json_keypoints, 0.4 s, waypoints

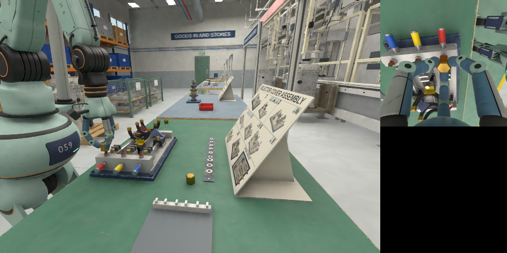R 297 -74 907, -1 0 -100, -81 58 0, 18, tips 0 -17 146, 15 8 146, -14 9 146. Base. Camera 646 -556 1120, -14 95 -29, 99 14 -2
{"arm": {"points": [297.3, -73.6, 1026.5, 312.0, -85.1, 906.5, 281.1, -62.9, 906.6], "thumb": [0.0, -16.7, 145.9], "index": [14.9, 8.2, 145.7], "middle": [-14.4, 9.5, 146.2]}, "base": [0.0, 0.0, 0.000]}

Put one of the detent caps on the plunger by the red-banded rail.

{"arm": {"points": [297.3, -73.7, 1016.3, 305.9, -80.7, 896.2, 287.5, -67.5, 896.3], "thumb": [0.0, -0.5, 137.8], "index": [-3.5, -1.8, 134.6], "middle": [7.5, -3.7, 132.2]}, "base": [0.0, 0.1, 0.000]}
